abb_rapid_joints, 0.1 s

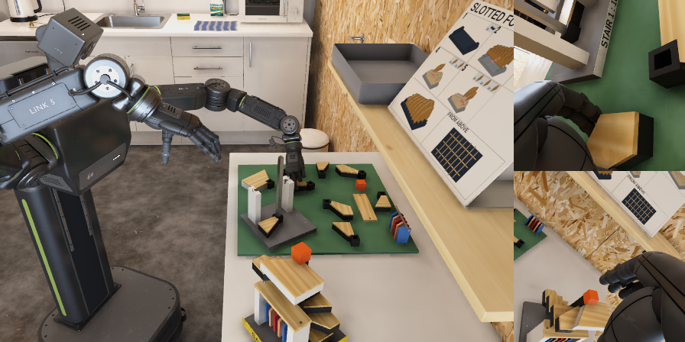R joints 142 47 -111 87 112 -66 15, 551 -199 1181, 13 6 -99, 90 42 14, 81, tips 13 -10 103, 18 89 104, 3 90 105, -11 90 102, -24 88 86. L joints 82 58 -98 63 131 -55 -93, 596 375 777, 26 6 -96, -23 97 0, 38, tips 13 -13 105, 19 -68 106, 5 -60 106, -8 -34 55, -18 -33 50. Torso joints 593. Base. Camera 915 -763 1561, -32 79 -53, 92 38 1
T_ROB_R: MoveAbsJ [141.8,46.5,-111.0,86.6,112.3,-66.0,15.2], vmax, fine, tool0;
T_ROB_R: g_MoveTo 80.6;
T_ROB_R: Set_thumb [12.5,-10.4,103.3];
T_ROB_R: Set_index [17.7,89.0,104.3];
T_ROB_R: Set_middle [3.3,89.6,105.3];
T_ROB_R: Set_ring [-10.5,89.9,102.2];
T_ROB_R: Set_little [-23.7,87.8,85.8];
T_ROB_L: MoveAbsJ [82.2,58.1,-97.6,62.9,130.8,-55.2,-93.5], vmax, fine, tool0;
T_ROB_L: g_MoveTo 38.0;
T_ROB_L: Set_thumb [12.5,-13.4,104.7];
T_ROB_L: Set_index [19.4,-67.5,105.8];
T_ROB_L: Set_middle [5.4,-60.4,105.7];
T_ROB_L: Set_ring [-8.5,-33.6,55.3];
T_ROB_L: Set_little [-17.6,-32.6,50.2];
Set_torso [592.8];
Set_base [0.0,0.0,0.0];

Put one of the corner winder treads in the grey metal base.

T_ROB_L: g_MoveTo 36.1;
T_ROB_L: Set_thumb [12.5,-12.8,104.7];
T_ROB_L: Set_index [19.4,-62.5,105.8];
T_ROB_L: Set_middle [5.4,-59.9,105.4];
T_ROB_L: Set_ring [-8.5,-33.7,55.2];
T_ROB_L: Set_little [-17.3,-32.5,50.3];
